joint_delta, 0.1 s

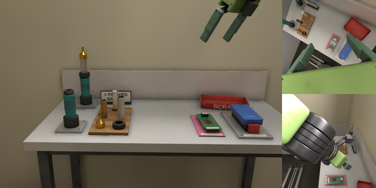R joints 5 20 121 54 25 98, 763 25 275, 41 31 -86, 53 -85 -6, 104. Torso joints 617. Camera 33 358 340, 94 -14 -30, -15 -99 0

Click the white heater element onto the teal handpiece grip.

R500500500501500499500
